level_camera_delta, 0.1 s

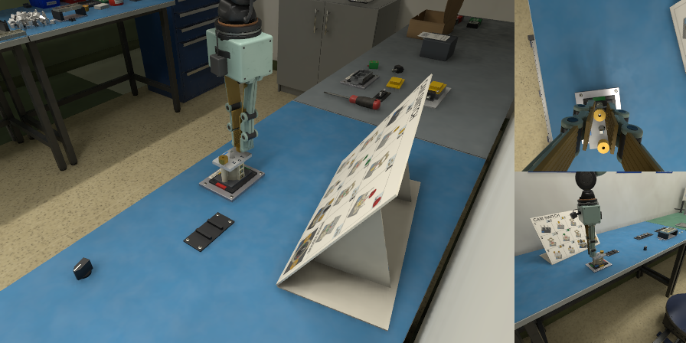R -37 450 743, 0 100 0, 62 0 -79, 20. Base. Camera 553, 0 59 81, 100 1 0

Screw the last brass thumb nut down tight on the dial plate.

R502501497500540500495 B500500500
